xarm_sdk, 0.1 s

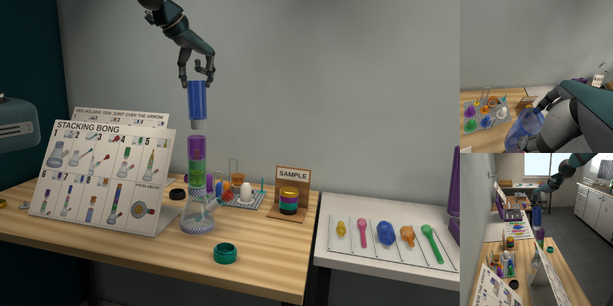R 513 -172 400, 11 14 -98, 80 -60 1, 29, tips 15 16 125, 15 75 125, 7 45 64. Base. Camera -213 -715 466, 82 50 -27, 52 -85 2
arm.set_servo_cartesian([513.3, -172.3, 399.6, 179.6, -10.1, 53.5])
arm.set_gripper_position(257)
arm.move_thumb(14.8, 15.7, 124.6)
arm.move_index(15.1, 74.8, 125.2)
arm.move_middle(6.5, 44.6, 63.7)
base.move(0.0, 0.0, 0.0)

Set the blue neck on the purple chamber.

arm.set_servo_cartesian([495.8, -181.6, 395.3, 179.8, -9.2, 52.5])
arm.set_gripper_position(120)
arm.move_thumb(15.5, 28.2, 123.2)
arm.move_index(16.4, 62.8, 123.3)
arm.move_middle(6.6, 44.7, 63.6)
base.move(0.1, 0.0, 0.0)
